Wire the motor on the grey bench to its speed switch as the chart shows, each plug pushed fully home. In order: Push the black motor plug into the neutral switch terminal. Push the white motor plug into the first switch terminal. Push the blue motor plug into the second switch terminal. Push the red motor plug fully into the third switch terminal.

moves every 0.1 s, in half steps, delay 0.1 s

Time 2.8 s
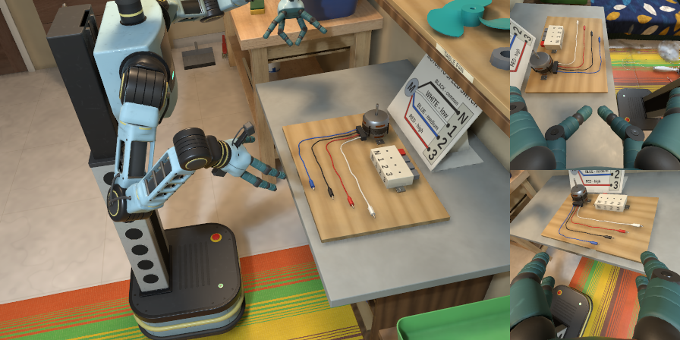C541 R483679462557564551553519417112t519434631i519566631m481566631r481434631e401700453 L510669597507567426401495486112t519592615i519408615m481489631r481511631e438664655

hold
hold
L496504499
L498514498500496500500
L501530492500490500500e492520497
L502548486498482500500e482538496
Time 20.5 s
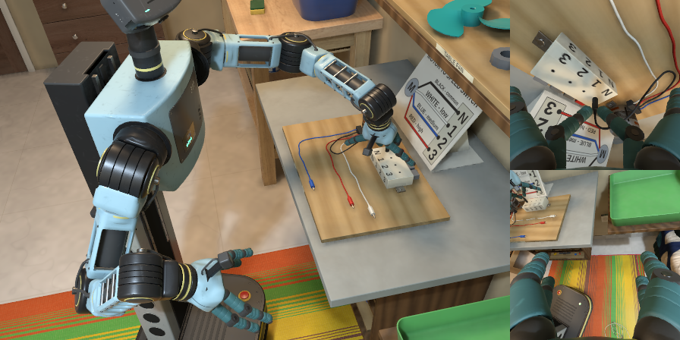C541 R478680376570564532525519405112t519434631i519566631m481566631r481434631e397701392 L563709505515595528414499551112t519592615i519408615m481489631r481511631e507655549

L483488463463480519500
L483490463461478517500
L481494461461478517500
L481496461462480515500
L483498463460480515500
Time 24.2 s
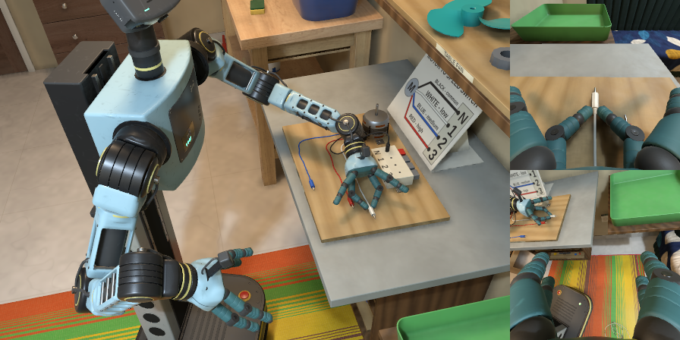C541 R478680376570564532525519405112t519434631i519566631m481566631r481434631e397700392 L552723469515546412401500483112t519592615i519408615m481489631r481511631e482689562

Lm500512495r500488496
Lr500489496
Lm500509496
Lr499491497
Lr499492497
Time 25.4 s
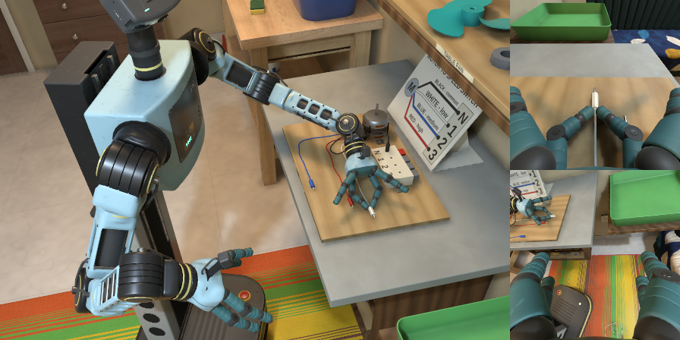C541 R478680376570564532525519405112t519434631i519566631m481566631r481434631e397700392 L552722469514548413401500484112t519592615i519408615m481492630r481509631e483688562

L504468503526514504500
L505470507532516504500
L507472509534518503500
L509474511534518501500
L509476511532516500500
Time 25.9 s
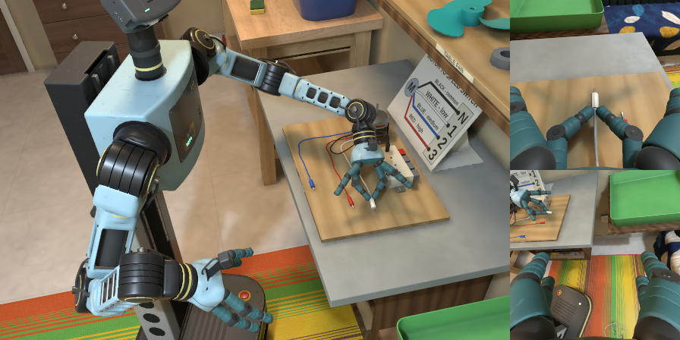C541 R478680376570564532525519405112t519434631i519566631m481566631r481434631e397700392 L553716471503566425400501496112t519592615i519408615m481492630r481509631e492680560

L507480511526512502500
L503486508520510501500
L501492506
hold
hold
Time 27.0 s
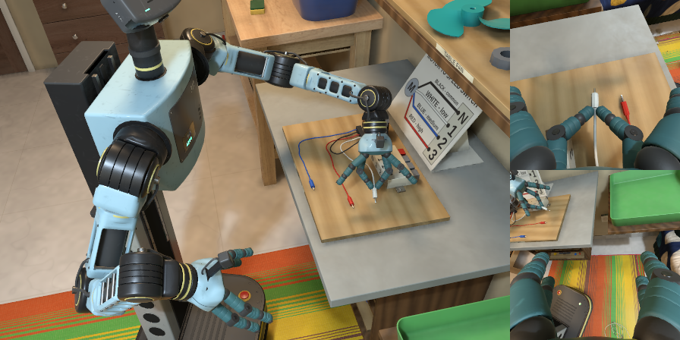C541 R478680376570564532525519405112t519434631i519566631m481566631r481434631e397700392 L555711474496583444400500508112t519592615i519408615m481492630r481509631e500670555

L518476533541520496500
L517478537541520494500
L517480539541520494500
L517482539542520492500
L519484541542520490500
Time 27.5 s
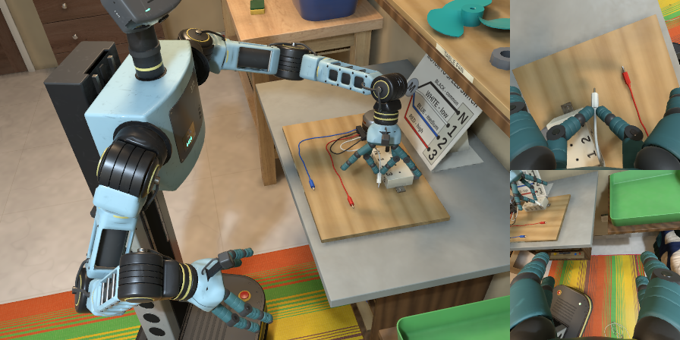C541 R478680376570564532525519405112t519434631i519566631m481566631r481434631e397700392 L559706482493596472403499523112t519592615i519408615m481492630r481509631e506660547

L517488541540520489500
L518492543540520487500
L517494541540520487500
L516496543540520485500
L515500540538520485500
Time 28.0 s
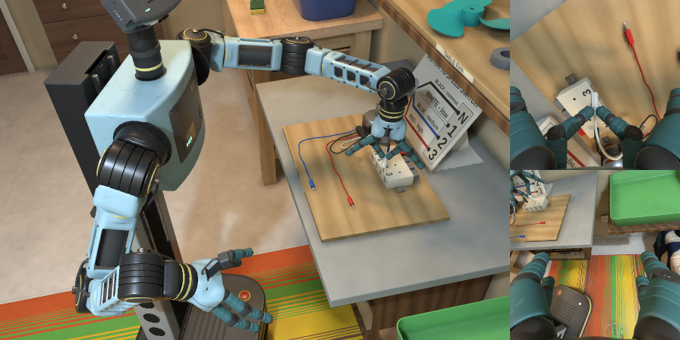C541 R478680376570564532525519405112t519434631i519566631m481566631r481434631e397700392 L563704491499600500407499536112t519592615i519408615m481492630r481509631e508655543

L515506540539520483500
L515510538537520481500
L513514536537520481500
L512516532535520481500
L510520528533520480500
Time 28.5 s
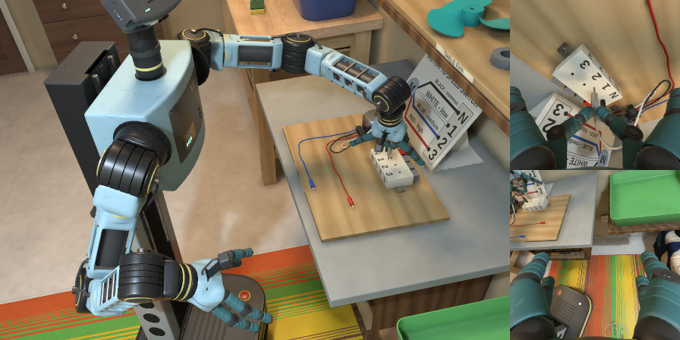C541 R478680376570564532525519405112t519434631i519566631m481566631r481434631e397700392 L568706501515594531414498551112t519592615i519408615m481492630r481509631e508652542

L509522523524514485500
L505520519516510490500
L502514512509504495500
hold
hold
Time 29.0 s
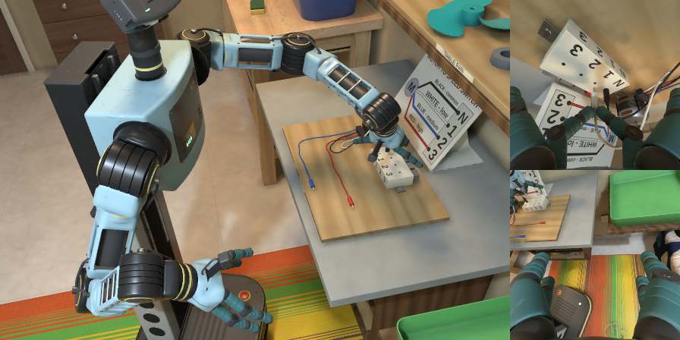C541 R478680376570564532525519405112t519434631i519566631m481566631r481434631e397700392 L570709506527587542419497558112t519592615i519408615m481492630r481509631e508653542

hold
L498506502498500502500
L497510504495500505500
L499514504495500505500
L500516502
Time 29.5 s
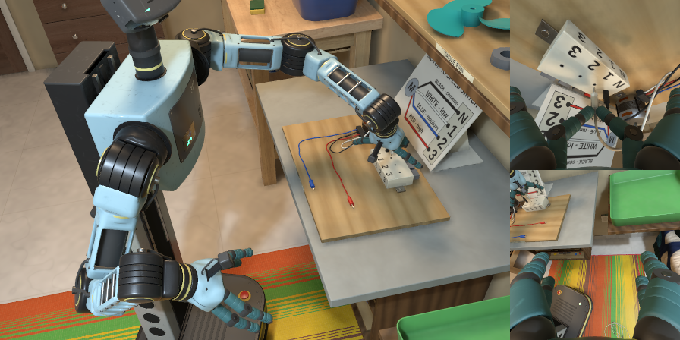C541 R478680376570564532525519405112t519434631i519566631m481566631r481434631e397700392 L570710506525588541419496558112t519592615i519408615m481492630r481509631e508653542

L498516502
L498514502
L498510502
hold
hold
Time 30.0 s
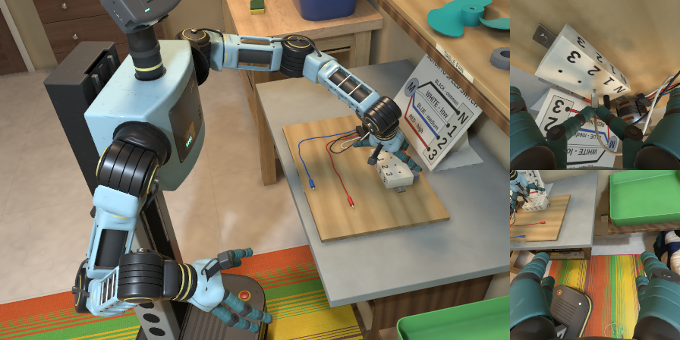C541 R478680376570564532525519405112t519434631i519566631m481566631r481434631e397700392 L570712506525588541419496558112t519592615i519408615m481492630r481509631e508654542

hold
L499510504
L499516504
L499522504
L499524504
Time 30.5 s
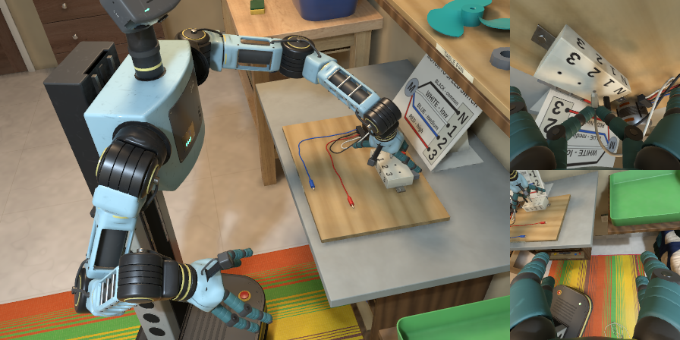C541 R478680376570564532525519405112t519434631i519566631m481566631r481434631e397700392 L570714506525588541419496558112t519592615i519408615m481492630r481509631e508655541

L499524504
L499524504
L501524504m500507497
L501516504
L499508504
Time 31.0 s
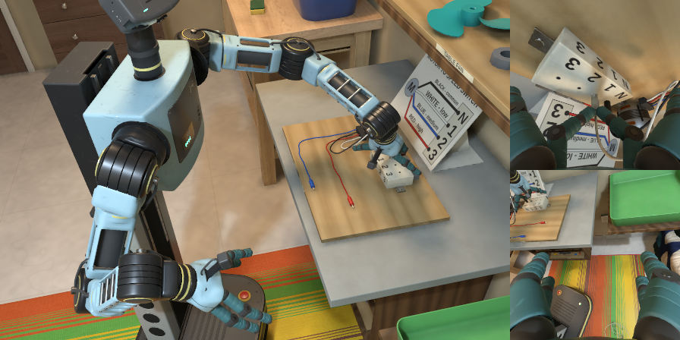C541 R477680376570564532525519405112t519434631i519566631m481566631r481434631e397700392 L570715506525587542419496558112t519592615i519408615m481493629r481509630e508656541

L500502502
L500500502
L498496502
hold
hold
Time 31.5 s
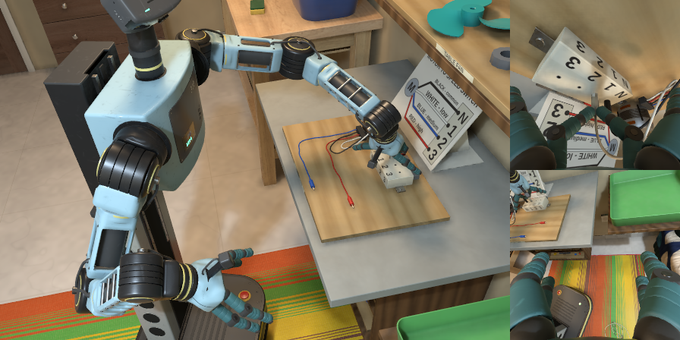C541 R478680376570564532525519405112t519434631i519566631m481566631r481434631e397700392 L570715506525588541419496558112t519592615i519408615m481493629r481509631e508655541

hold
hold
Lm500496500r500502500
Lm500493500r500504500
Lm500491500r500505500
Lm500495500
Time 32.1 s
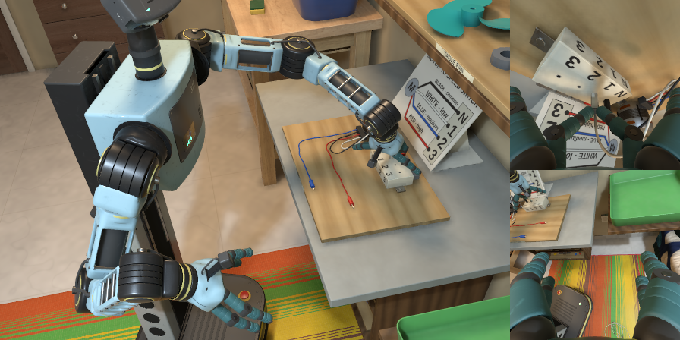C541 R478680376570564532525519405112t519434631i519566631m481566631r481434631e397700392 L570715506524588541419496558112t519592615i519408615m481490629r481510631e508655541

Lm500500501r500500501
Lm500503501r500499500
Lr500498500
Lm500503501
Lr500499500
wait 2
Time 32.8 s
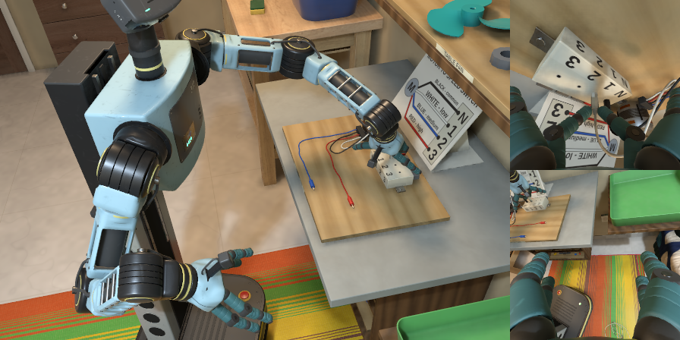C541 R478680376570564532525519405112t519434631i519566631m481566631r481434631e397700392 L570715506524588541419496558112t519592615i519408615m481489631r481511631e508655541

L487490492
L472480482498498502500
L463472479489494507500
L458474482480488513500
L455480488471482516500
L455484492467480520500
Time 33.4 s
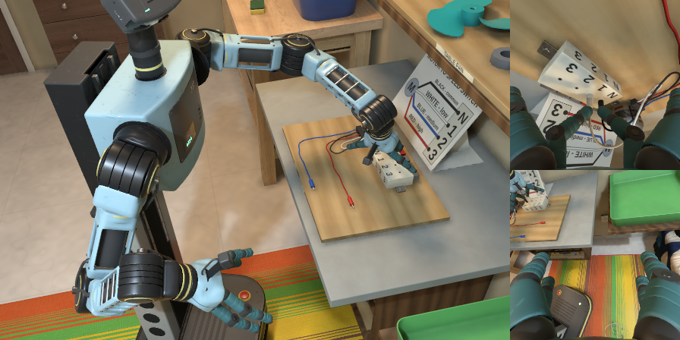C541 R478680376570564532525519405112t519434631i519566631m481566631r481434631e397700392 L563710502519592535416496555112t519592615i519408615m481489631r481511631e508654545

L454486494465478519500
L452488495465478519500e486514544
L450490499465478517500
L447492501463480517500
L445496502464480515500
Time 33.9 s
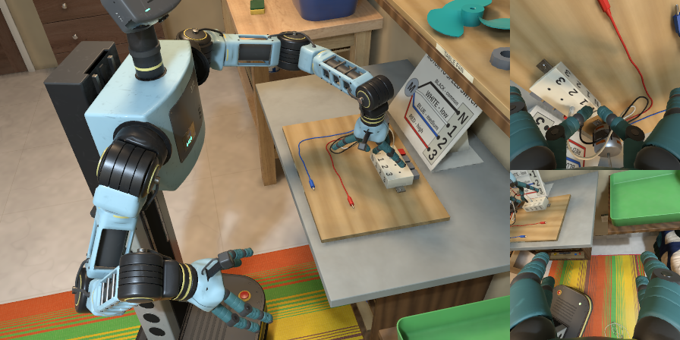C541 R478680376570564532526519405112t519434631i519566631m481566631r481434631e397700392 L554707500504599514410497543112t519592615i519408615m481489631r481511631e505656553

L443498502462480515500
L443500504462480513500
L443502506462480513500
L443504506462480513500
L442506508460480511500
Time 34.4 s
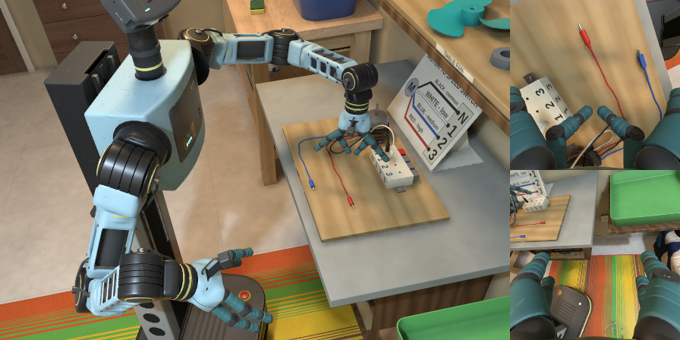C541 R478680376570564532526519405112t519434631i519566631m481566631r481434631e397700392 L540706499493598483404498528112t519592615i519408615m481489631r481511631e496661571

L444508508460480509500
L444510508460480509500
L446512509459480506500
L448516509459480506500
L450518509459480504500
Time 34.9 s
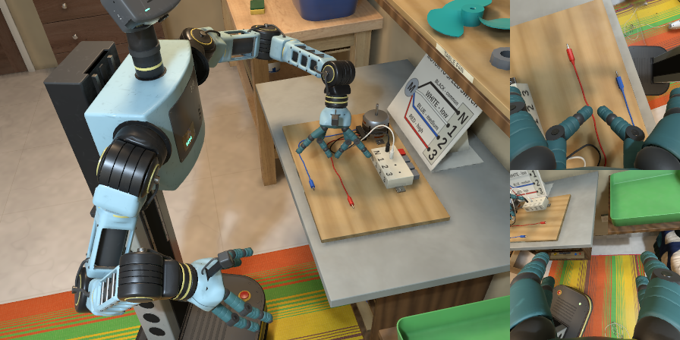C541 R478680376570564532526519405112t519434631i519566631m481566631r481434631e397700392 L529707500493590456401499515112t519592615i519408615m481489631r481511631e485662583

L454518510459480504500
L456520510459480502500
L460522511460480500500
L464524509460480498500
L471524508460482496500
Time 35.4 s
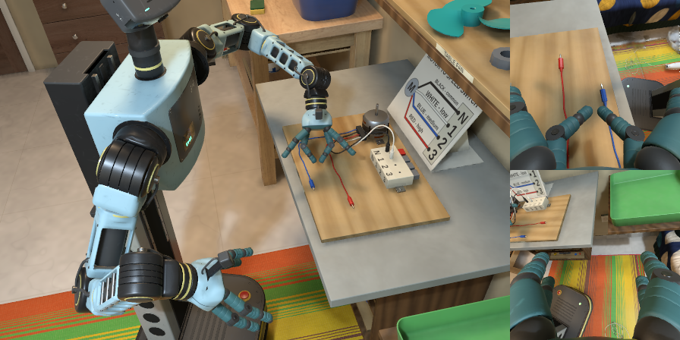C541 R478679376570564532526519405112t519434631i519566631m481566631r481434631e397700392 L519711502501570429400499498112t519592615i519408615m481489631r481511631e466657596

L479522507466484497500
L485520506474488496500
L490518501480490497500e479506505
L490516501482492498500e465530503
L492518499484492498500e456552498
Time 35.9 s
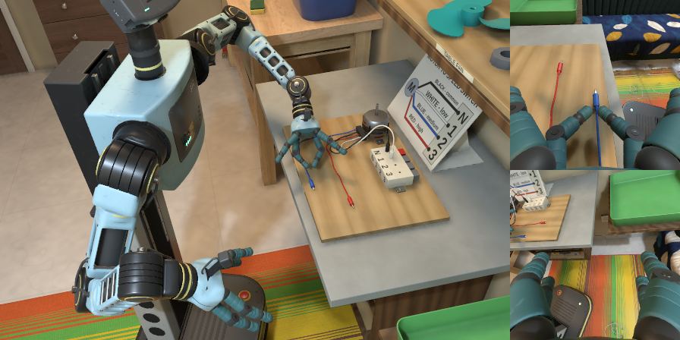C541 R478679376570564532525519405112t519434631i519566631m481566631r481434631e397700392 L515714502510553416401500489112t519592615i519408615m481489631r481511631e461655598

L494520503486492498500e448558495
L495516505e462542495
hold
L500506502
hold
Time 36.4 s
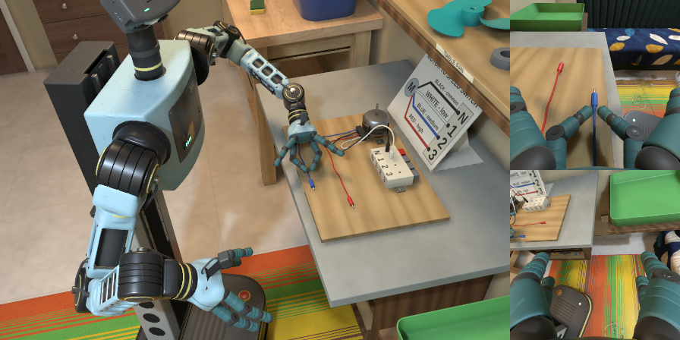C541 R478679376570564532525519405112t519434631i519566631m481566631r481434631e398701391 L514717503514546412401500484112t519592615i519408615m481489631r481511631e452666598

hold
hold
hold
L501510492
L502520484
L502528482502498498500
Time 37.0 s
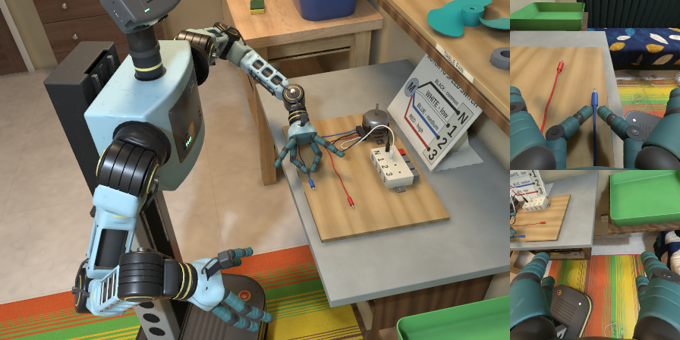C541 R478679376570564532525519405112t519434631i519566631m481566631r481434631e398701391 L514719501514546412401500484112t519592615i519408615m481489631r481511631e453668597

L502528486
L501524490
L499516492500500500500
L499510490
L501506490
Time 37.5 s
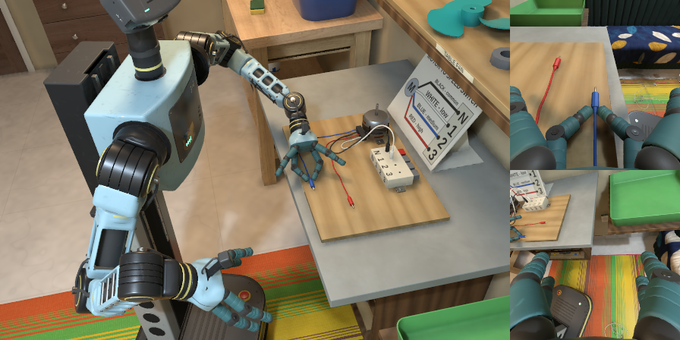C541 R478679376570564532525519405112t519434631i519566631m481566631r481434631e398701391 L515723499515546413401500484112t519592615i519408615m481489631r481511631e453673594

hold
Lm500499500
hold
Lr500500501
Lm500498501
Lm500507497r500491497
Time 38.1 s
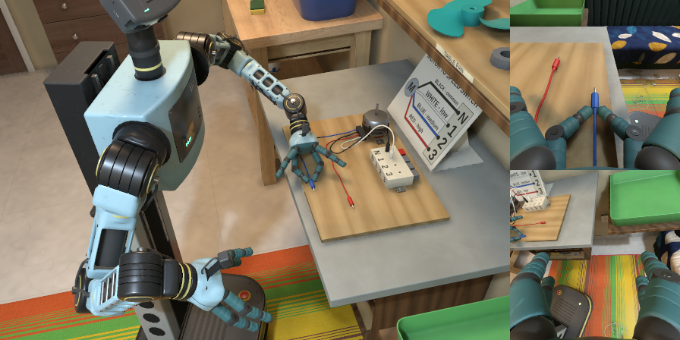C541 R478679376570564532525519405112t519434631i519566631m481566631r481434631e398701392 L515723498514546413401500484112t519592615i519408615m481489631r481511631e453673594

Lm500514494r500487495
Lm500518491
L500504500m500517491
Lm500517491
Lm500517490
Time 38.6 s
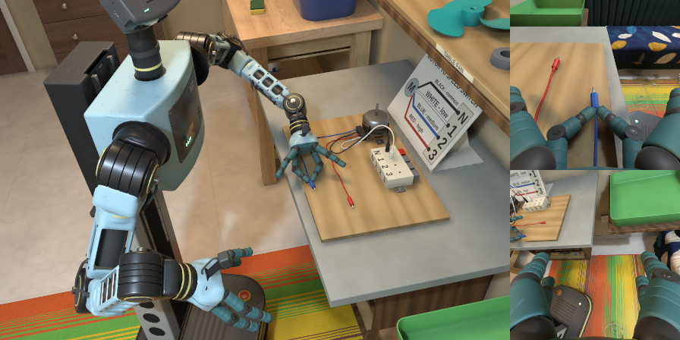C541 R478679376570564532525519405112t519434631i519566631m481566631r481434631e398701392 L515723498514546413401500484112t519592615i519408615m481493629r481509631e453673594

hold
hold
hold
hold
L500492498504502501500
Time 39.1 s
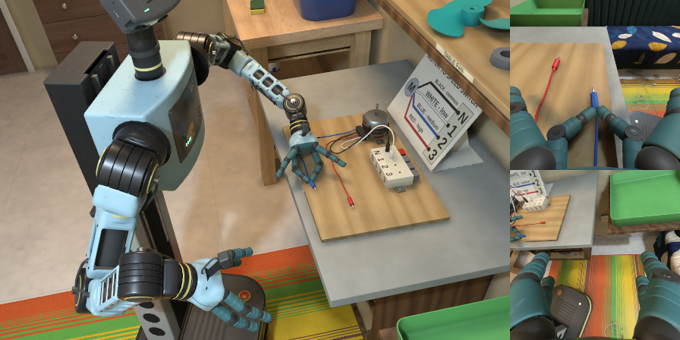C541 R478679376570564532525519405112t519434631i519566631m481566631r481434631e398701392 L515723498515546413401500484112t519592615i519408615m481494629r481510631e453673594

L503480496508504501500
L507470495518510502500
L511470495526514504500
L517470496532518502500m500498502
L521472495534518503500
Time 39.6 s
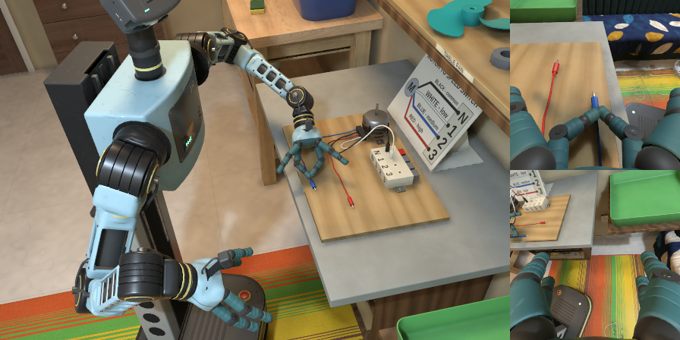C541 R478679376570564532525519405112t519434631i519566631m481566631r481434631e398701391 L517718497507559419400500492112t519592615i519408615m481499626r481509631e460670594

L525474495534516501500
L525478495532514500500
L521482497526512500500
L514488498518508501500
L508494499510504499500
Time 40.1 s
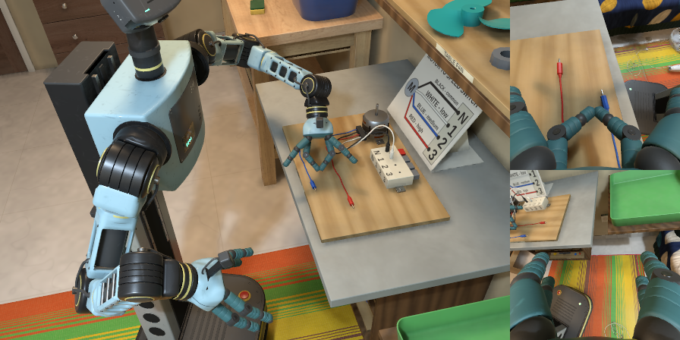C541 R478680376570564532525519405112t519434631i519566631m481566631r481434631e398701392 L522713496499575434400500502112t519592615i519408615m481493629r481506630e470672589

hold
hold
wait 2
Lm500496501r500506501
hold
Lr500505501
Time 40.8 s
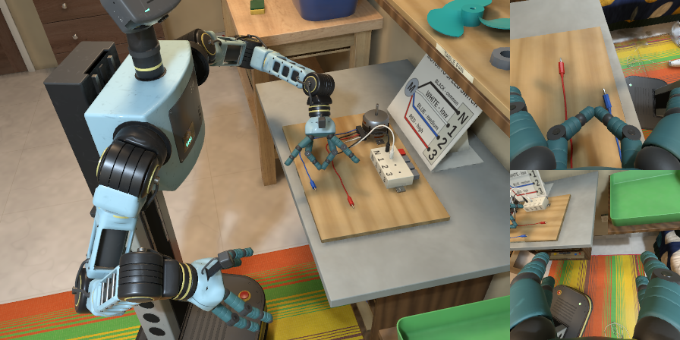C541 R478680376570564532525519405112t519434631i519566631m481566631r481434631e398701392 L522713496498576435400500503112t519592615i519408615m481492630r481507630e471673588

Lm500498501
hold
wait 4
L494504503494496501500
L489508507488492500500
L482510512478488499500
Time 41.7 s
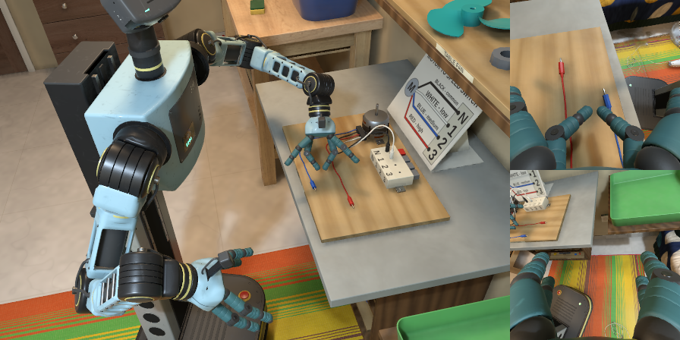C541 R478680376570564532525519405112t519434631i519566631m481566631r481434631e398701392 L522713496499575434400500502112t519592615i519408615m481489631r481510631e469672589

L478512515472484498500
L475514517468480498500
L475514517466478497500
L476516515468480498500
L478518515470480496500
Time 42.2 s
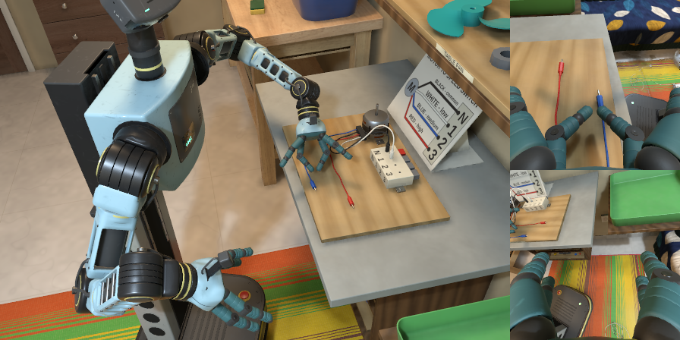C541 R478679376570564532526519405112t519434631i519566631m481566631r481434631e398701392 L517715499510558419401500488112t519592615i519408615m481489631r481511631e458665596

L482518512476484497500
L489516509484488498500
L493510505492494499500
hold
hold
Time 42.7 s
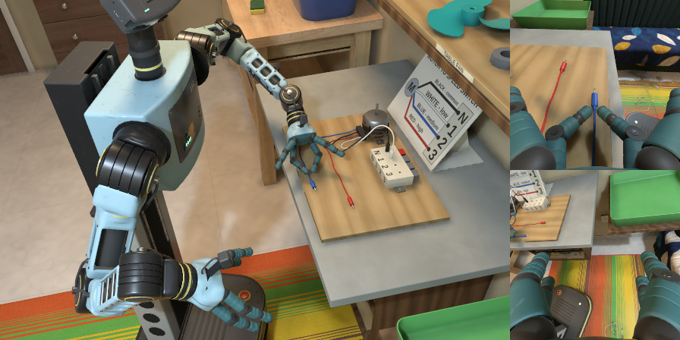C541 R478679376570564532525519405112t519434631i519566631m481566631r481434631e398701391 L514718501519547414402499478112t519592615i519408615m481489631r481511631e454664598

hold
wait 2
L501514492498500498500
L504528484
L504534482
L502530484
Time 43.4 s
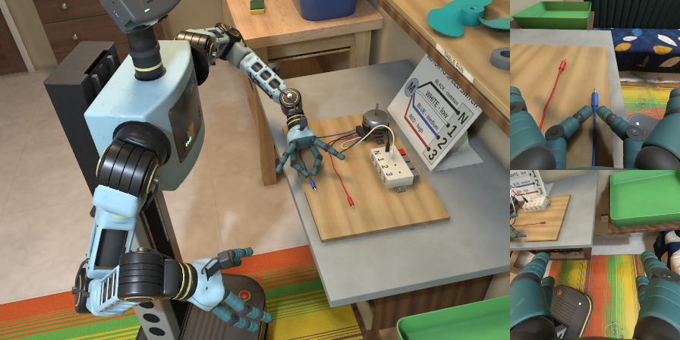C541 R478679376570564532525519405112t519434631i519566631m481566631r481434631e398701391 L515721499519545413402500478112t519592615i519408615m481489631r481511631e453669596

L502520486
L502510488
L501504492
hold
Lr500501501
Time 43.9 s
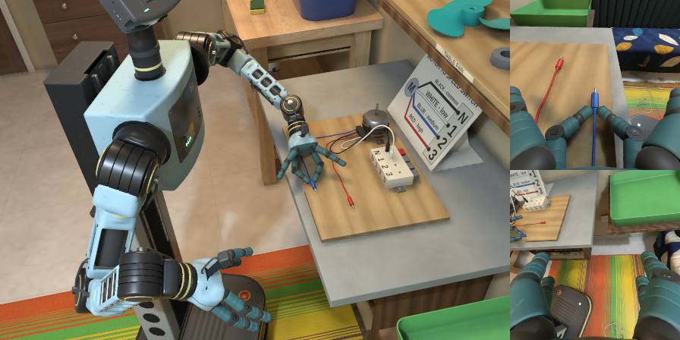C541 R478679376570564532525519405112t519434631i519566631m481566631r481434631e398700392 L515723497519546413402500478112t519592615i519408615m481489631r481510631e454672595

L500504498m500499501r500502501
hold
Lm500508498r500493498
Lm500512495r500489496
hold
Lm500509496r500491496
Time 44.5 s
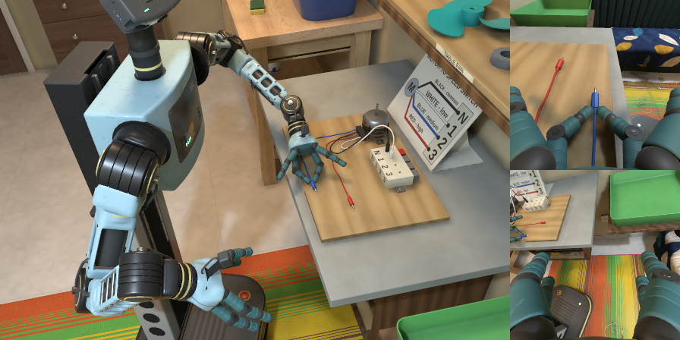C541 R478679376570564532525519405112t519434631i519566631m481566631r481434631e398701392 L516723497519546413402500478112t519592615i519408615m481491631r481509631e454672595

hold
hold
Lm499509496r499492497
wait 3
L500492500504502501500
L502480498510504501500
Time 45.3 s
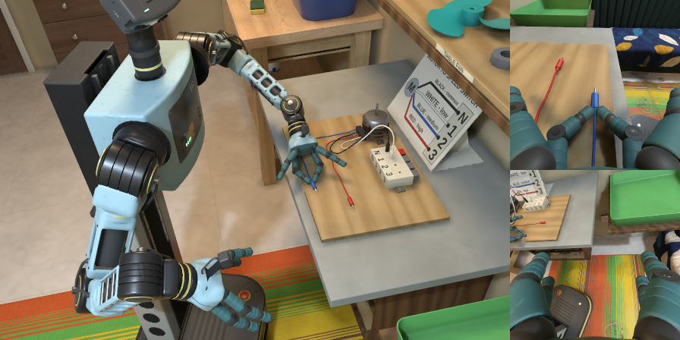C541 R478679376570564532525519405112t519434631i519566631m481566631r481434631e398701391 L516723497519546413402500479112t519592615i519408615m481491631r481509631e454672595

L506470497518510502500
L511468495526514504500
L517470496532518504500
L521472495534518505500
L525476495534518505500
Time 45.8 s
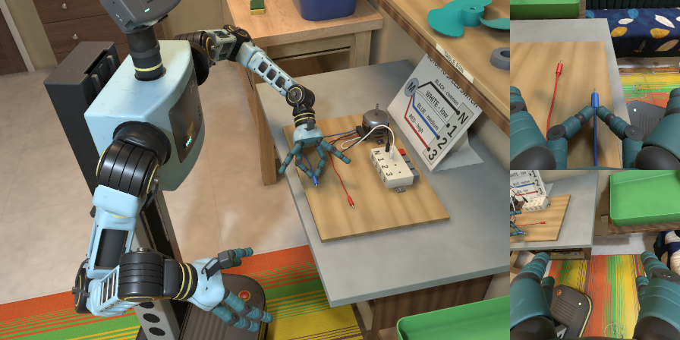C541 R478679376570564532525519405112t519434631i519566631m481566631r481434631e398701391 L518717496510560421401501488112t519592615i519408615m481491631r481509631e460668595

L525478497532516502500
L521482497526514502500
L514488498520510501500
L508494499
L502498500
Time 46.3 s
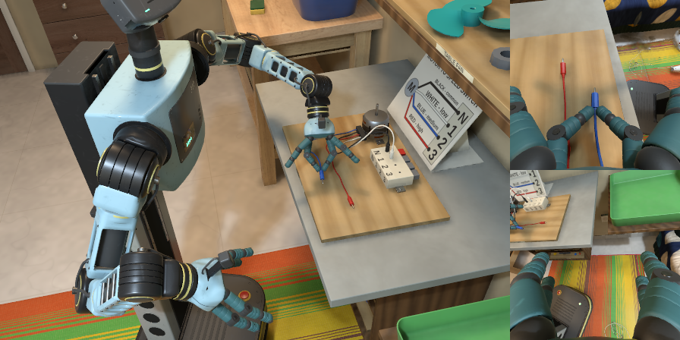C541 R478680376570564532525519405112t519434631i519566631m481566631r481434631e398701392 L522713496501575434400500499112t519592615i519408615m481492631r481509631e470671589

hold
hold
L506498499506504499500
L514492498514508500500
L527486496524512499500
L537482495533514498500
